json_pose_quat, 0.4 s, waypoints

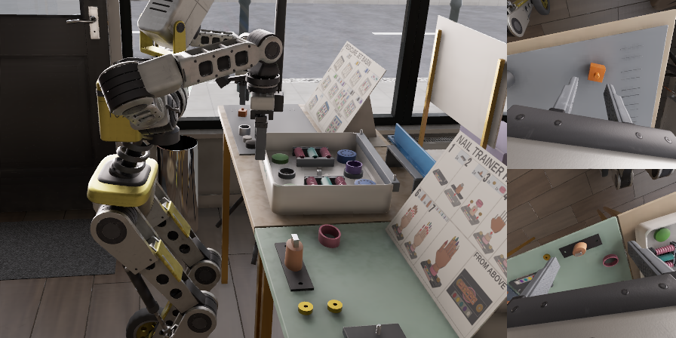R 295 -359 265, 0 0 -100, 0 100 0, 110. L 257 539 73, 0 0 -100, 25 97 0, 43. Base. Camera 260 -1531 740, 2 91 -42, 100 0 4
{"right": {"position": [0.295, -0.359, 0.265], "rotation": [0.000, 0.000, 1.000, -0.001], "gripper": 0.110}, "left": {"position": [0.257, 0.539, 0.073], "rotation": [0.001, 0.127, 0.992, 0.000], "gripper": 0.043}, "base": [0.000, 0.000, 0.000]}

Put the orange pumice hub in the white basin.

{"left": {"position": [0.251, 0.549, 0.071], "rotation": [0.000, 0.125, 0.992, 0.002]}}
